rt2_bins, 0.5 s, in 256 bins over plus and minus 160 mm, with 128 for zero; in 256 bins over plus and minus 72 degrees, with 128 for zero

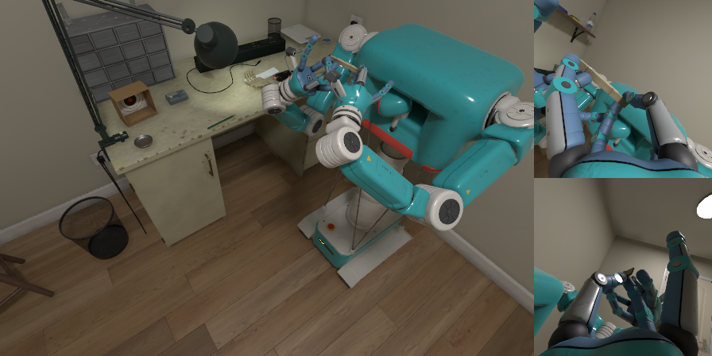R 392 -57 1201, -35 63 69, 77 62 -17, 0, tips 0 -3 121, 76 0 122, 0 7 123, -75 0 122. L 368 0 1199, -79 -58 23, 4 32 95, 4, tips 0 8 123, 75 0 122, 0 -9 122, -76 0 122. Camera 881 372 1540, -37 -52 -77, -82 57 1

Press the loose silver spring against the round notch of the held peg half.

0 128 127 129 126 126 117 255 128 128 128 128 128 128 128 128 126 128 128 128 128 128 128 128 128 128 255 128 128 128 128 128 128 128 128 128 128 128 128
